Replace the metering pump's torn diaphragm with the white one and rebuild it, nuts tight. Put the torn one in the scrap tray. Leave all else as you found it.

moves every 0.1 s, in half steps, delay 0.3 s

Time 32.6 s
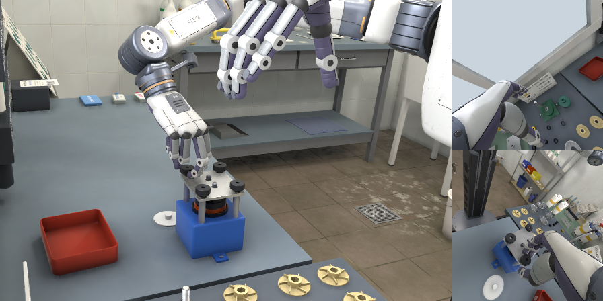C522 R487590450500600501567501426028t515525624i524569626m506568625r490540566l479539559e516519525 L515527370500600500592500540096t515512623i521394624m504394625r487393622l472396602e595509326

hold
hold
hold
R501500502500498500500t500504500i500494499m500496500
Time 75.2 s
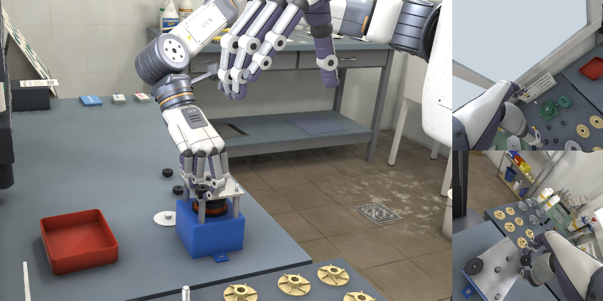C522 R495590432500600500566500425030t515525624i524569625m506570625r490540566l478539559e514517515 L515527369500600500592500540096t515512623i521394624m504394625r487393622l472396602e595509325

Rt500509500i499491500
R499500498500498500500t500506500i500496500m500495500
R499500498500496500500i500501500m500500499
R498500501500492500500t501503499i499497499m500497499
R498500501500480500500t501514496i499490498m499492497r500500498l501500498
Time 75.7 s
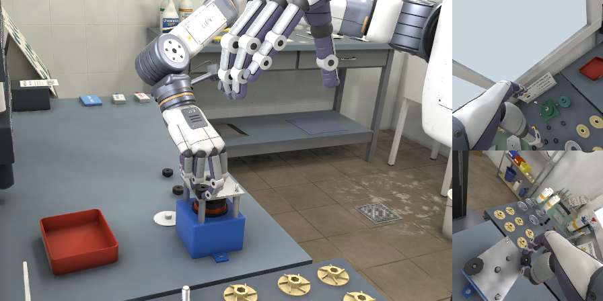C522 R495590432500600500566500425021t515530624i524565626m506566626r490540566l478539559e514517515 L515527369500600500592500540096t515512623i521394624m504394625r487393622l472396602e595509325

R499500498500460500500t502518493i498487496m499489496r500500497
R499500498500428500500t501519493i498487496m500489496l501501497
R499500498500400500500t501517494i498488496m500491496r500500497
R499500498500384500500t501518494m500490496r500500497l501500498
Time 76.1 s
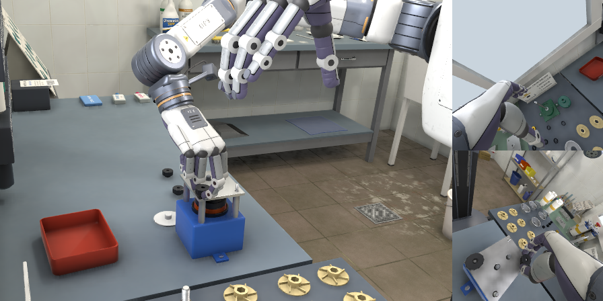C522 R495590432500600500573500432017t516532624i524564626m506565625r490540565l479539558e513518514 L515527369500600500592500540096t515512623i521394624m504394625r487393622l472396602e595509325

R499500498503380501500t502521492i498487496m500489496r500500497l500500498
R500500500503380501500t502524490i498486495m500488495r500500497l500500498e508494398
R500500500501382502500t502525490i498485495m500487495l500500498
R500500500501380502500r500501497l500501498
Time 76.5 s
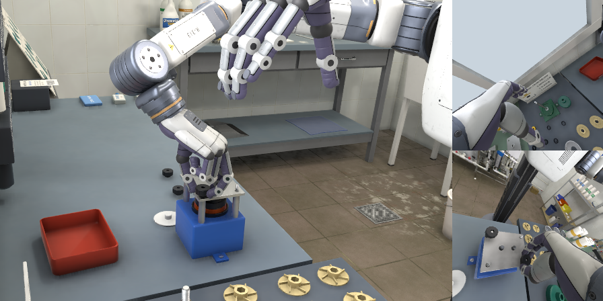C522 R495590432500600499600500494017t515532624i524563625m506564625r491540561l479540556e512521497 L515527369500600500592500540096t515512623i521394624m504394625r487393622l472396602e595509326

R500500500500380500500t502518494i498490497m499491497l500501498
R500500500502382499500t502518494i498491497m499492497l500501498
R500500500500382500500r499501499
R500500500501380502500r499501499l500501499e504458507
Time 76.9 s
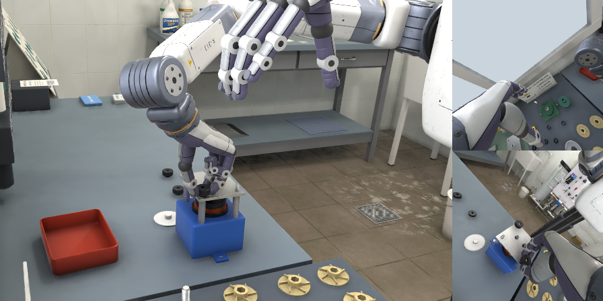C522 R495590431500600499571501570016t514532624i524562625m507564625r491541558l479540553e513520481 L516527369500600500592500540096t515512623i521394624m504394625r487393622l472396602e595509326

R501500502500380500500t503521492i498489496m500491496r499501499
R501500502500382500500t503524491i498488496m500489496r500501499
R501500502500382500500t503527489i498487495m500488495r500502499
R501498502500380500500
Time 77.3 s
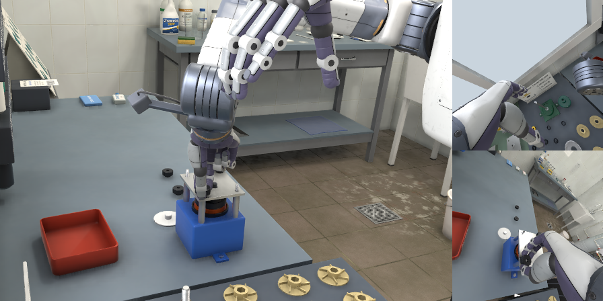C522 R495590431500600500495500600017t514532624i524562625m506564625r490542557l478541551e515514479 L516527369500600500592500540096t515512623i521394624m504394625r487393622l472396602e595509326

R499500503500380500500m500489495e503462568
R499500503500382500500
R499498503500380500500
R499500503500380500500e503510619
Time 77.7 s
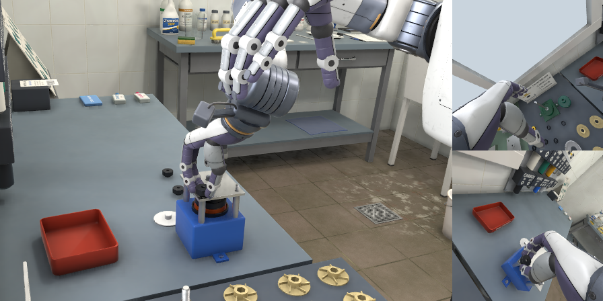C522 R495590431500600500423500564016t515532624i524562625m506563625r490543556l478542551e515506487 L516527369500600500592500540096t515512623i521394624m504394625r487393622l472396602e595509325

R499500503499382498500
R499500503497382499500
R499498503497390499500
R498498501497426499500
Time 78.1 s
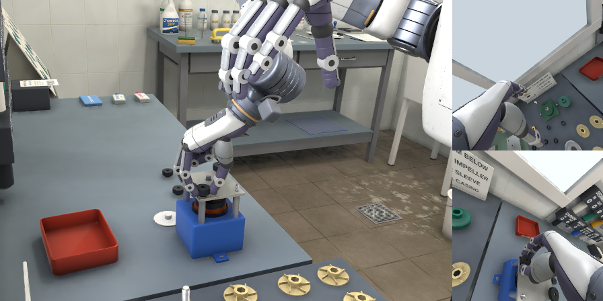C522 R496590431500600501401500486016t515532624i524562625m506564625r490543556l478542551e515502505 L516527369500600500592500540096t515512623i521394624m504394625r487393622l472396602e595509325

R497498499497468499500
R497498499
Rt502519493i497489497m500491497
Rt502517494i498490497m500492497
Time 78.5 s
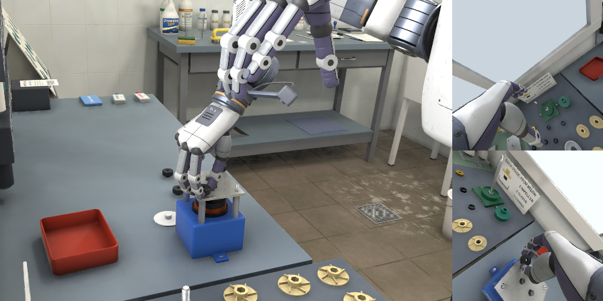C522 R496590432500600501429500430016t515533623i524563625m506564625r490543556l478542551e518504522 L515527370500600500592500540096t515512623i521394624m504394625r487393622l472396602e595509325

Rt501510497i499494498m500495498
R497500499500504500500t500501500i500499500m500499500
R497500499500512500500t500499500i500502500m500502500e496518501
R498500501500528500500t500497500i500504500m500504500
R498500501500554500500i500505500m500505500
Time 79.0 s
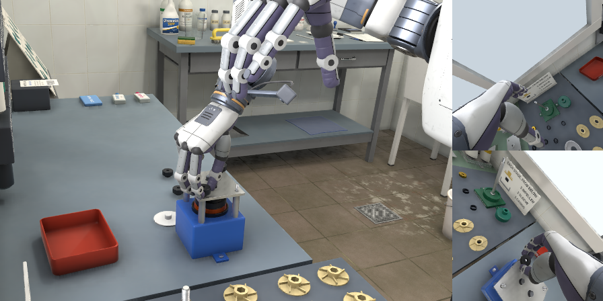C522 R496590432500600500429500430017t515531624i524563625m506564625r490543556l478542551e519504523 L515527369500600500592500540096t515512623i521394624m504394625r487393622l472396602e595509325

R499500498502586499500m500502500
R501502497502610499500t500498500i500501500r500499501l500499501
R502500496500620500500t500498500r500499502
R501500497501622502500l500500501
